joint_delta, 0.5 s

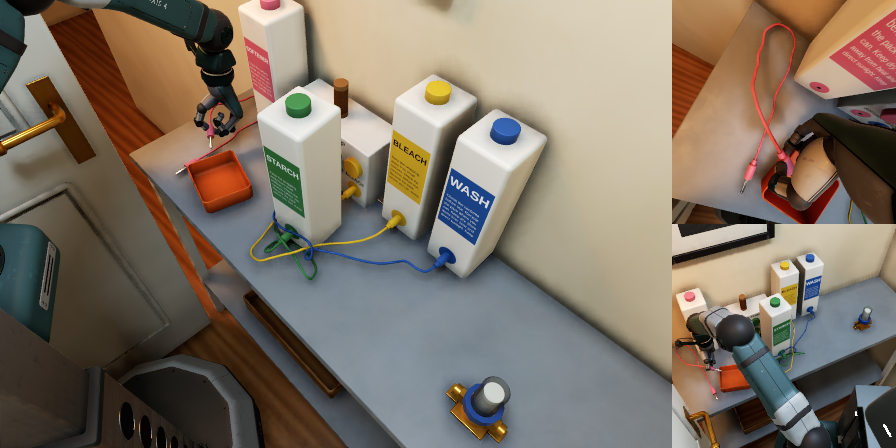R joints 46 51 82 56 33, 438 -348 79, -20 68 -70, 8 -70 -71, 2, tips 19 34 105, 20 58 107, 6 45 62. Torso joints 705. Base. Camera -374 -441 760, 58 -14 -80, -25 -97 -1

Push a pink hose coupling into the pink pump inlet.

R512495505447266498t502514493i503484490m500500500 B500500500
